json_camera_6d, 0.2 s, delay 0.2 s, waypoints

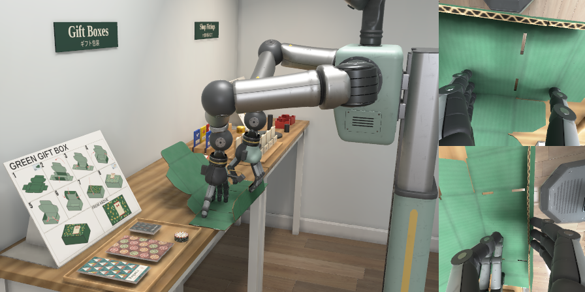R 83 129 1728, -17 94 31, 91 27 -32, 50, tips 0 -28 143, 23 40 147, 0 40 147, -23 40 147. L -23 199 1653, -12 94 30, -33 25 -91, 126, tips 0 76 145, 23 -75 146, 0 -74 147, -23 -73 147. Base. Camera 1408, 2 -97 -25
{"right": {"position": [0.083, 0.129, 1.728], "rotation": [0.379, -0.232, 0.896, 0.910, 0.266, -0.317], "gripper": 0.050, "thumb": [0.000, -0.028, 0.143], "index": [0.023, 0.040, 0.147], "middle": [0.000, 0.040, 0.147], "ring": [-0.023, 0.040, 0.147]}, "left": {"position": [-0.023, 0.199, 1.653], "rotation": [0.937, 0.209, -0.279, -0.328, 0.252, -0.910], "gripper": 0.126, "thumb": [0.000, 0.076, 0.145], "index": [0.023, -0.075, 0.146], "middle": [0.000, -0.074, 0.147], "ring": [-0.023, -0.073, 0.147]}, "base": [0.000, 0.000, 0.000]}

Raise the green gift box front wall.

{"right": {"position": [0.076, 0.128, 1.730], "rotation": [0.383, -0.225, 0.896, 0.910, 0.256, -0.325], "gripper": 0.021, "thumb": [0.000, -0.016, 0.140], "index": [0.023, 0.022, 0.144], "middle": [0.000, 0.022, 0.145], "ring": [-0.023, 0.022, 0.144]}, "left": {"position": [-0.021, 0.209, 1.654], "rotation": [0.933, 0.211, -0.291, -0.339, 0.253, -0.906], "gripper": 0.118, "thumb": [0.000, 0.069, 0.148], "index": [0.023, -0.072, 0.147], "middle": [0.000, -0.074, 0.147], "ring": [-0.023, -0.072, 0.148]}, "base": [0.000, 0.000, 0.000]}
